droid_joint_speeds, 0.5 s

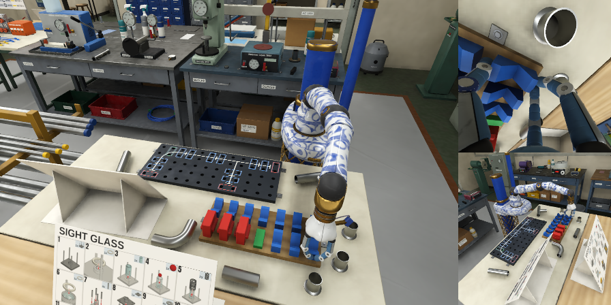R joints -14 72 -36 34 35 70 -6, 753 40 49, 18 -2 -98, 98 0 18, 50, tips 0 -79 146, 9 5 147, -9 5 147. Torso joints 537. Base. Camera 1298 -78 818, -77 -21 -60, -25 97 -1

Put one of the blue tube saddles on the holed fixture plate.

[0.03, -0.04, 0.00, -0.11, -0.03, 0.13, 0.04, 0.75, 0.000, 0.000, 0.000, 0.000, 0.000, 0.000, 0.000, 0.000, 0.000, 0.000, 0.000, 0.000, 0.000]
